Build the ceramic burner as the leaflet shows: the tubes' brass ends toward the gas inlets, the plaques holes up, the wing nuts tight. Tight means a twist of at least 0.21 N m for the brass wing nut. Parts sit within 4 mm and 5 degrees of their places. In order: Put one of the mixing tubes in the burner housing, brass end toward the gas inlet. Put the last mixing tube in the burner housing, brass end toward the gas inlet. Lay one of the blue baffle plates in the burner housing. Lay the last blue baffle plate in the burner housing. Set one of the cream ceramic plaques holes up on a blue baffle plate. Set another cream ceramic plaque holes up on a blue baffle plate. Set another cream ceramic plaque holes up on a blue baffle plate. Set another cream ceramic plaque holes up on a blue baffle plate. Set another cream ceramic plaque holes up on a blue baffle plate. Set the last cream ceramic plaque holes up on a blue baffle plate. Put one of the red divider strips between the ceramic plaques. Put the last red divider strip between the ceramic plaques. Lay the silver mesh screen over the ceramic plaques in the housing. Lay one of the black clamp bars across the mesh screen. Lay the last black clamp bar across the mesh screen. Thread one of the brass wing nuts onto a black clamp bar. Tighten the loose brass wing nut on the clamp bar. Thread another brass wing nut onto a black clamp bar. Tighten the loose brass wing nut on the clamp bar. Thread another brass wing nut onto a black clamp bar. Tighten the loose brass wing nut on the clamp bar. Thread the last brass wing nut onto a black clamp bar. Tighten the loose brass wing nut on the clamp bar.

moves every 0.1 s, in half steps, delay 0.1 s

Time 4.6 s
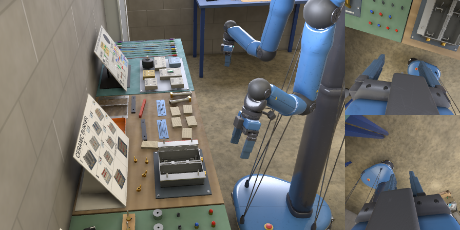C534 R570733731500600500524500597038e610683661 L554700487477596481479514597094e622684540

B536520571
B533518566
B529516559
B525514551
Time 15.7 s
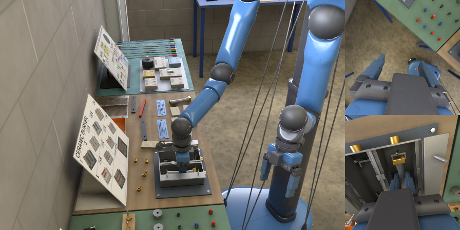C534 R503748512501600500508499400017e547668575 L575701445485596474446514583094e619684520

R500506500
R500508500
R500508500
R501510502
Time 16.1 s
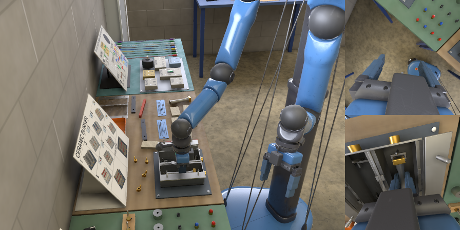C534 R503749512501600500508499400017e546668574 L575700445485596474446514583094e619684520

R500500500
hold
hold
hold
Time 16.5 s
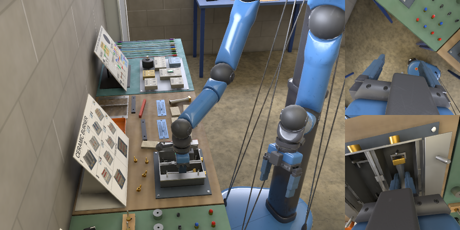C534 R503749511501600499508499400017e546668575 L575701445485596474446514583094e619684520

hold
hold
R501494502
R501488502
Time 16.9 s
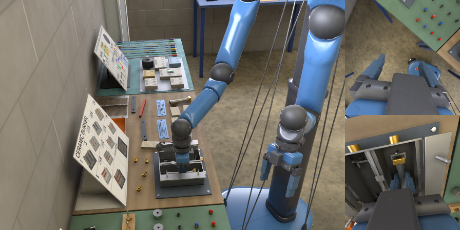C534 R503749512501600499508499400017e546668575 L575701445485596474446514583094e619684520

hold
R500496500
hold
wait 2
R500500500501500506500
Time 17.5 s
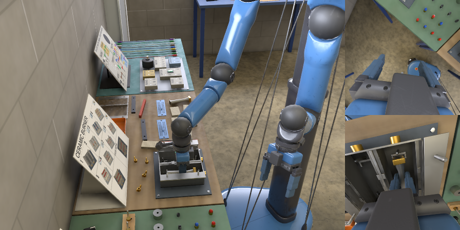C534 R503748512501600499508499400017e547669575 L575701445485596474446514583094e619684520

R500502500501500513500
R502506499499500514500
R502508499
R501508502
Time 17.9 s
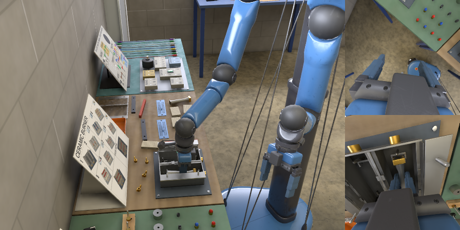C534 R503749511494600499508500400017e549670577 L575701445485596474446514583094e619684520

R500510500
R500510500501500502500
R500500500500500500500
hold
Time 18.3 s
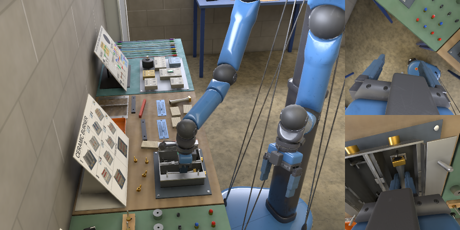C534 R503750511492600500508501400017e549670576 L575700445485596474446514583094e619684520

hold
hold
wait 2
R501494502
R501488502
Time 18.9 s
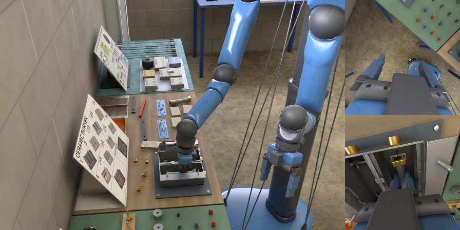C534 R503750511493600499508500400017e549670576 L575701445485596474446514583094e619684520

hold
hold
hold
hold
hold
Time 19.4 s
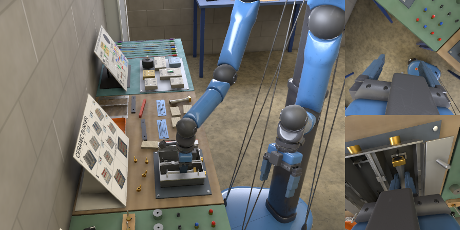C534 R503748512493600500508500400017e550671577 L575701445485596474446514583094e619684520

R499498498497500502500
R499498498491500500500
R499500498487500501500
R499500498487500501500
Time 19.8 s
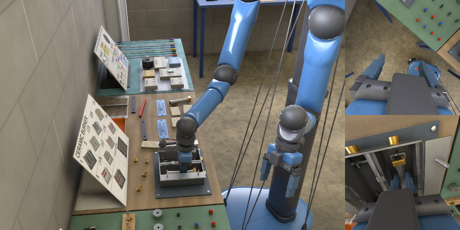C534 R503748511493600495508496400017e550672578 L575701445485596474446514583094e619684520

R500500500491500500500
R500504500
R500508500
R500508500
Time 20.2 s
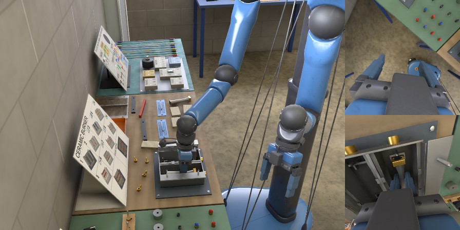C534 R503749511492599490508490401017e552673582 L575700445485596474446514583094e619684520

R500508500
R500506500
R500506500
R500504500
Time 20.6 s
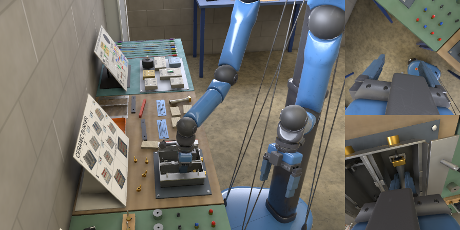C534 R503751511492599490508490401017e551673581 L575701445485596474446514583094e619684520

hold
hold
R500500500500500500510
R501500502500500500508
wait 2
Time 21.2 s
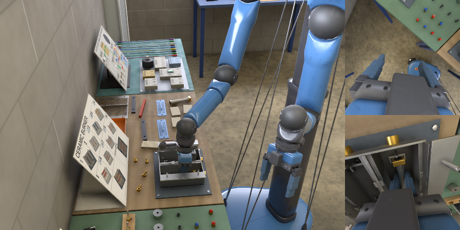C534 R503751511492599490508490401019e551673581 L575701445485596474446514583094e619684520

R500500500
hold
hold
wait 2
R500484500
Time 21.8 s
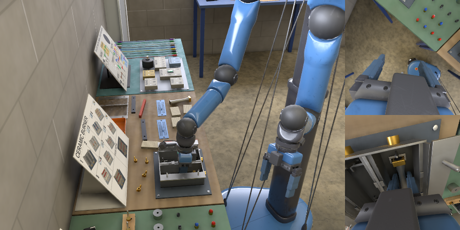C534 R503752511492599490508490401025e551673581 L575701445485596474446514583094e619684520

R500462500
R500430500500502500500
R501406506499508498513
R502404536500524496500
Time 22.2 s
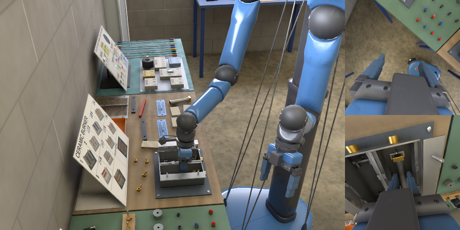C534 R503743511492599490508490401025e552674583 L575701445485596474446514583094e619684520

R500418571499540494500
R499446597499552494500
R499474613500560491500
R499490617500564491500
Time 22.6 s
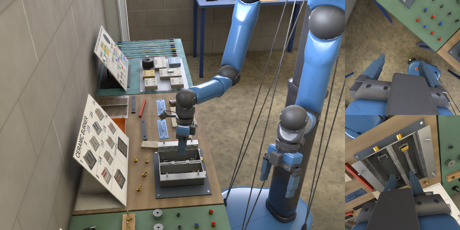C534 R503725525493599490480489403038e556679593 L575701445485596475446514583094e619684520

R500496619500564491500
R500500619501564493500
R499502617501564493500
R500502619501564493500
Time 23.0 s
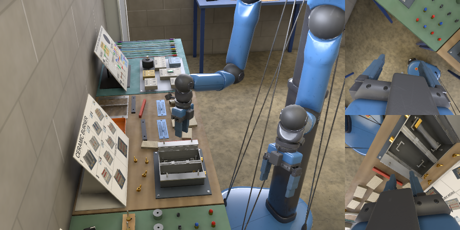C534 R503724551495600492436490424038e565683607 L575701445485596474446514583094e619684520

R500502619500564496500
R500502619502564495500
R500504619502564495500
R500506619502564495500
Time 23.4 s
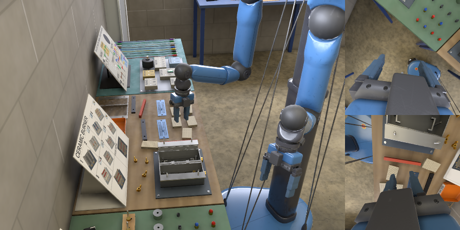C534 R503724577496600493407493463038e574684617 L575701445485596474446514583094e619684520

R500510619502566495500
R500512619502564495500
R502514618503564496500
R502518618503564496500
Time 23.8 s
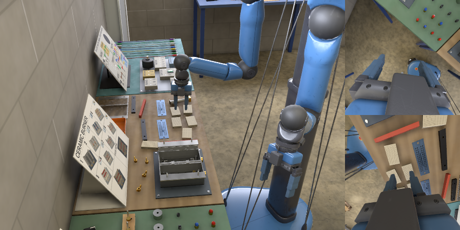C534 R503726603497600494401498511038e582684618 L575701445485596474446514583094e619684520

R501520616503564496500
R502522618504566495500
R502524618504564495500
R501528616503564498500
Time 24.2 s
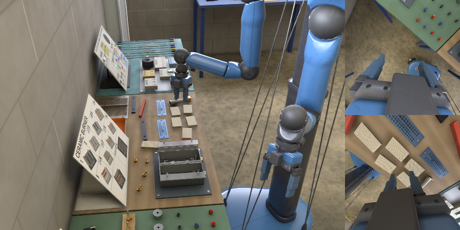C534 R504730628498600496418500557038e582684616 L575701445485596474446514583094e619684520

R502532614503564498500
R502536606503558498500
R502540593503550498500
R501538564503534498500
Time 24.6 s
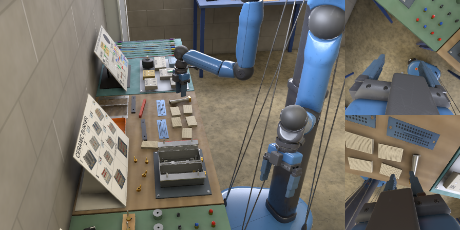C534 R504737653499600498452501588038e576684618 L575701445485596474446514583094e619684520

R501530534503520498500
R501518513
hold
hold
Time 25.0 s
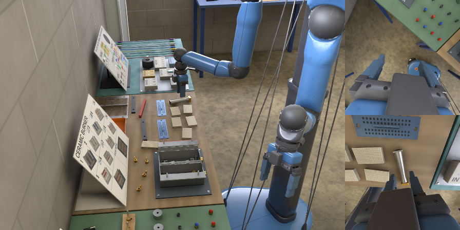C534 R504743662500600500468500595038e572684620 L575700445485596474446514583094e619684520

hold
hold
R500514500
R501528497
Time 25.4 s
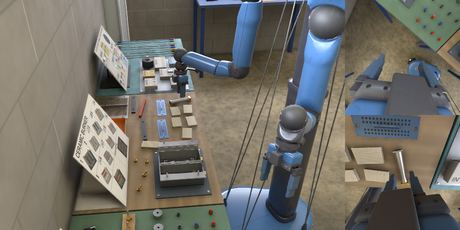C534 R504744662500600500468500595038e572684620 L575701445485596474446514583094e619684520

R501538497
R501542497
R500534500
R500520500
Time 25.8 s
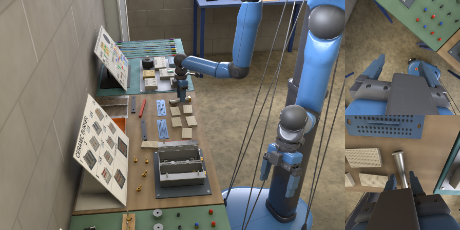C534 R505751662500600500468500595038e572684620 L575701445485596474446514583094e619684520

R500510500
hold
hold
hold
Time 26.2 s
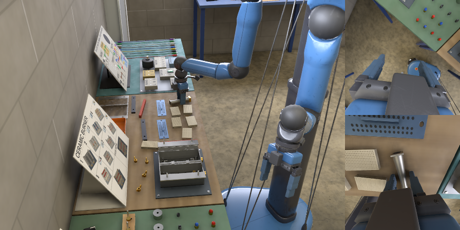C534 R505754662500600500468500595038e572684620 L575701445485596474446514583094e619684520

R500498500500500500462
hold
R500500500
hold
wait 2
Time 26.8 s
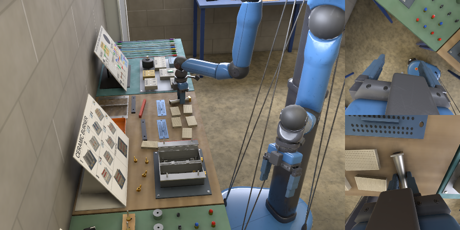C534 R505754662500600500468500595019e572684620 L575701445485596474446514583094e619684520

hold
hold
R500492500
R500478500
R499458487
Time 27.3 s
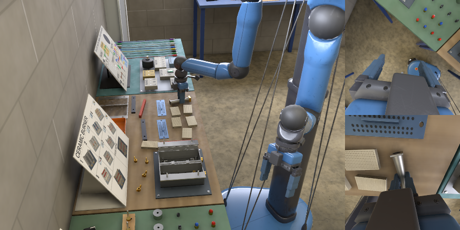C534 R505754662500600500468500595017e572684620 L575701445485596474446514583094e619684520

R500438459500502500500
R500432429500504500500
R498438405498506501500
R498446389497506499500
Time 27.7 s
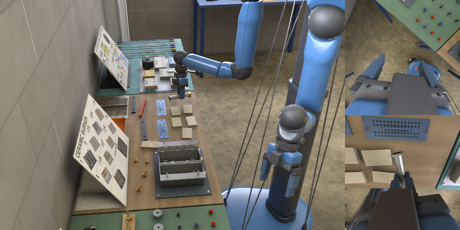C534 R504742653500600501470499595017e576684617 L575700445485596474446514583094e619684520

R497452383497506499500
R496458381498508501500
R496464378497508499500
R498468377497506499500
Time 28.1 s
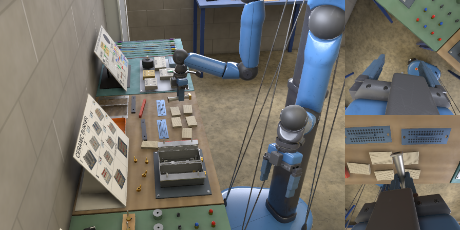C534 R503730628499600501475499597017e582684617 L575701445485596474446514583094e619684520

R497472376497506499500
R496478374497506499500
R496482374497506499500
R498488373497508499500
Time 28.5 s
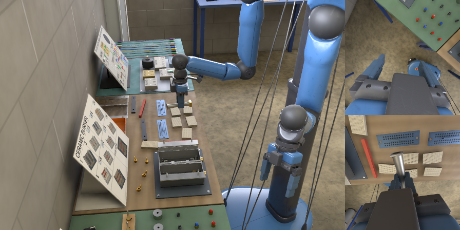C534 R503724601499600501479499598017e578684618 L575700445485596474446514583094e619684520

R498492373500508500500
R498496373500506500500
R500500372497506499500
R500502372497508499500
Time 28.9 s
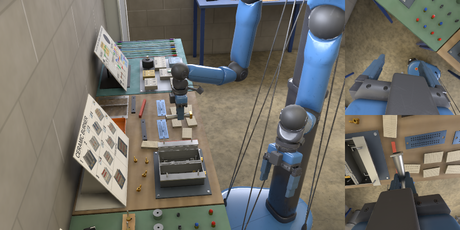C534 R502722573499600501484499599017e568684612 L575700445485596474446514583094e619684520

R498508373497508499500
R498522377498506501500
R498542386498506501500
R500566413
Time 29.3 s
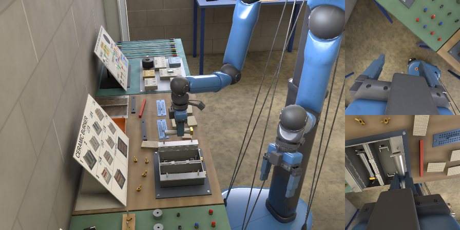C534 R502725545500600501490499599017e558681600 L575701445485596474446514583094e619684520

R499586457497502499500
R499582487
R499554498
R500528500
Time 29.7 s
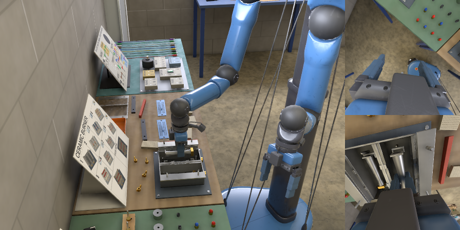C534 R501742533500600500492500600017e554678593 L575701445485596474446514583094e619684520

R500514500
R500506500
hold
hold
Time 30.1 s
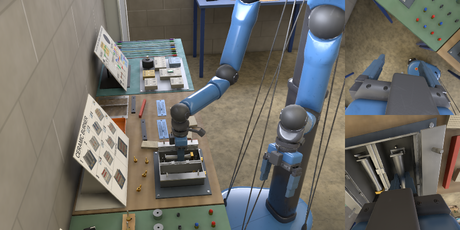C534 R501746533500600500492500600017e554678593 L575701445485596474446514583094e619684520

hold
hold
hold
hold
R501502502498502501500
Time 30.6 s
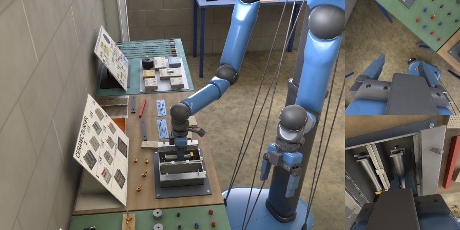C534 R501746533500600500492500600017e554678593 L575701445485596474446514583094e619684520

R501506502
R501510502
R500510500
R500508500
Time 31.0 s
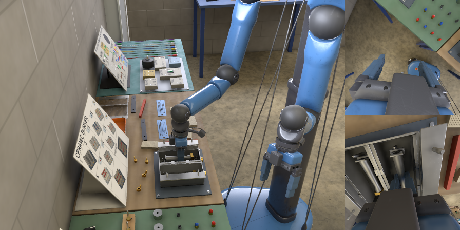C534 R502748533500600499493501600017e555678593 L575701445485596474446514583094e619684520

R500508500
R502510499
R502510499
R500514500
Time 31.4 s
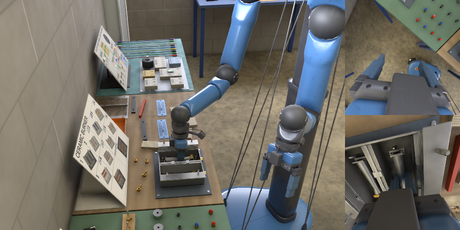C534 R501749533499600499493501600017e554678593 L575700445485596474446514583094e619684520

R500498500
hold
hold
hold
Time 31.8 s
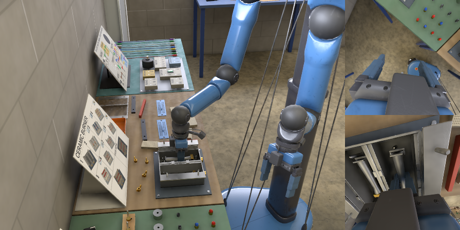C534 R502749533499600499493501600017e554678593 L575701445485596474446514583094e619684520

hold
hold
R502494499
R500490500
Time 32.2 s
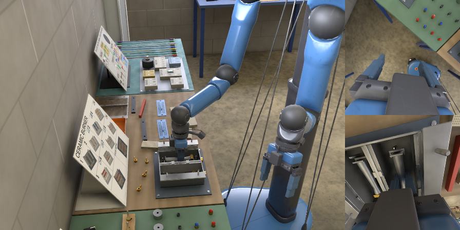C534 R502749533500600499493501600017e554678593 L575700445485596474446514583094e619684520

R500492500
hold
hold
hold
hold
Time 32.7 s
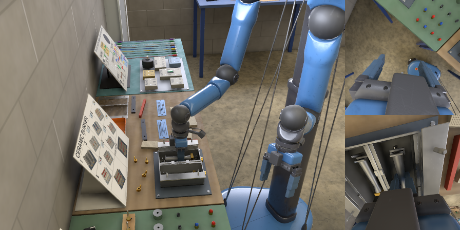C534 R502748533500600499493501600017e554678593 L575701445485596474446514583094e619684520

R500500500
R500502500499500498500
R500504500498500497500
R500508500
R501508502
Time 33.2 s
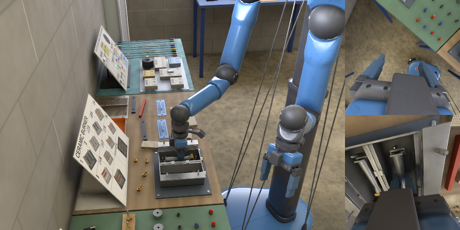C534 R502748533501600498493502600017e554678593 L575701445485596474446514583094e619684520

R503508501
R503508501
R500498500
hold
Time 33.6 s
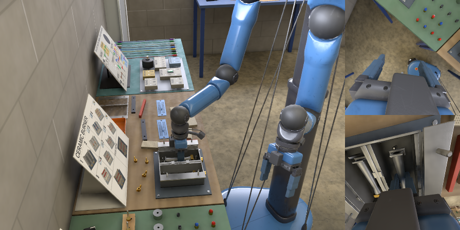C534 R502750533501600498493502600017e554678593 L575700445485596474446514583094e619684520

R500500500
hold
hold
hold
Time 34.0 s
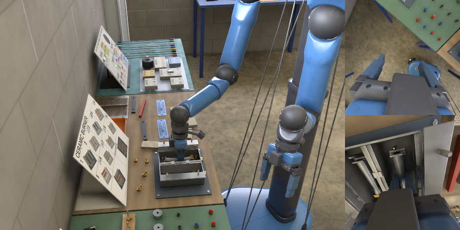C534 R502750533501600498493502600017e554678593 L575701445485596474446514583094e619684520

R500494500
R500488500
hold
hold
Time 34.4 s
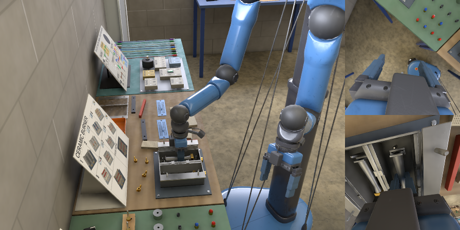C534 R502748533501600498493502600017e554678593 L575701445485596474446514583094e619684520

hold
R500498500
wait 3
R500502500501500497500
R500504500502500495500
R500504500
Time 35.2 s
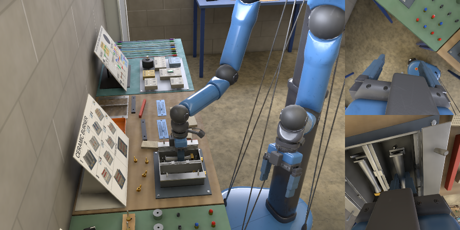C534 R502748533502600498493502600017e554678593 L575701445485596474446514583094e619684520

R500506500
R500508500
R502508499
R500498500
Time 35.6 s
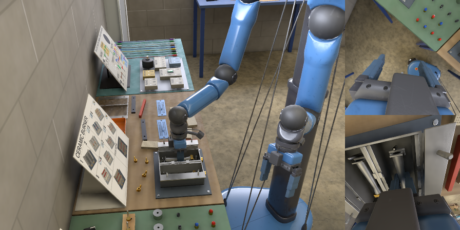C534 R501750533503600499493501600017e553678592 L575701445485596474446514583094e619684520

hold
R500500500
hold
hold
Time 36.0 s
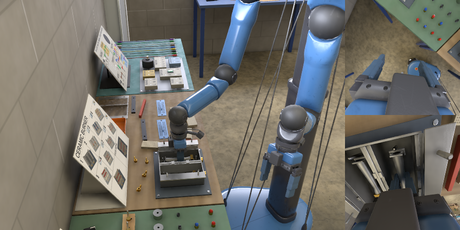C534 R501750533504600499493501600017e553678592 L575701445485596474446514583094e619684520

hold
R500494500
R500488500
hold
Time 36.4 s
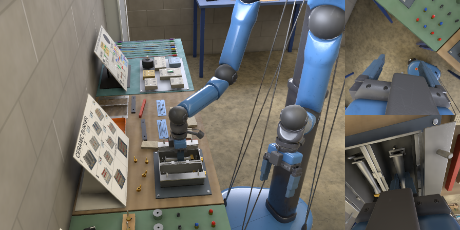C534 R502749533503600499493501600017e553678592 L575700445485596474446514583094e619684520

hold
hold
hold
R500498500
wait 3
R502498499495502498500
